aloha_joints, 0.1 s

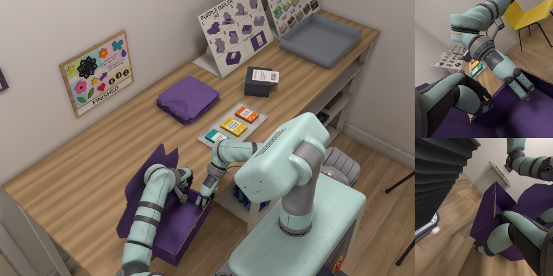R joints 27 44 -32 109 101 -84 -23, 384 -134 824, 0 5 -100, 0 100 5, 22, tips 13 26 104, 21 59 105, 4 63 105. L joints 55 15 -47 88 80 -76 5, 453 -105 887, 3 -10 -99, -20 97 -11, 4, tips 13 -30 104, 18 -49 105, 4 -45 103. Torso joints 256. Base. Camera -118 451 1974, 45 -52 -73, -76 -65 0
[0.959, 0.261, -0.813, 1.538, 1.388, -1.320, 0.084, 0.05, 0.013, -0.030, 0.104, 0.018, -0.049, 0.105, 0.004, -0.045, 0.103, 0.477, 0.761, -0.561, 1.903, 1.770, -1.469, -0.407, 0.28, 0.013, 0.026, 0.104, 0.021, 0.059, 0.105, 0.004, 0.063, 0.105, 0.256, 0.000, 0.000, 0.000]

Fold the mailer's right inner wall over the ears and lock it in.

[0.948, 0.256, -0.820, 1.509, 1.386, -1.313, 0.062, 0.13, 0.013, -0.030, 0.104, 0.018, -0.049, 0.106, 0.003, -0.057, 0.112, 0.485, 0.759, -0.562, 1.895, 1.774, -1.471, -0.407, 0.27, 0.013, 0.024, 0.104, 0.020, 0.056, 0.105, 0.004, 0.061, 0.105, 0.255, 0.000, 0.000, 0.000]
